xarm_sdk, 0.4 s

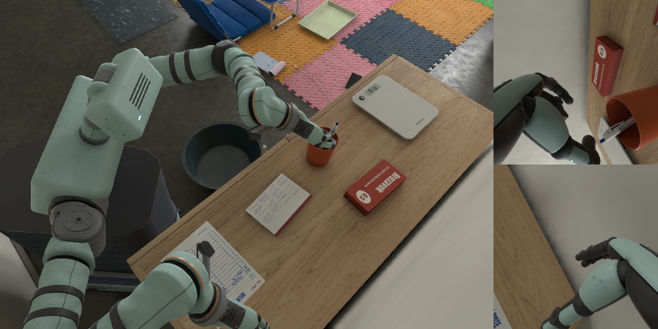R 553 -398 934, 0 0 -100, 93 -37 0, 81, tips 13 -10 103, 18 89 104, 3 90 105. L 721 30 955, 49 58 -65, -76 65 0, 33, tips 13 -8 93, 12 -71 94, 5 -37 62. Camera 567 -484 1626, -3 53 -85, 100 5 0
right.set_servo_cartesian([553.2, -398.3, 934.1, -179.9, 0.1, 68.1])
right.set_gripper_position(850)
right.move_thumb(12.6, -10.3, 103.3)
right.move_index(17.8, 89.0, 104.3)
right.move_middle(3.4, 89.6, 105.3)
left.set_servo_cartesian([721.3, 30.5, 955.3, 179.9, 49.6, -130.5])
left.set_gripper_position(347)
left.move_thumb(13.1, -8.4, 93.1)
left.move_index(12.5, -71.1, 94.3)
left.move_middle(5.3, -36.7, 61.9)

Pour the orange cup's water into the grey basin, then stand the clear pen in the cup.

right.set_servo_cartesian([553.3, -398.3, 934.1, -179.8, 0.1, 68.1])
left.set_servo_cartesian([702.5, 8.3, 981.5, 179.8, 49.6, -130.5])
left.set_gripper_position(370)
left.move_thumb(13.0, -7.1, 93.5)
left.move_index(12.5, -72.2, 94.6)
left.move_middle(5.3, -36.5, 61.5)
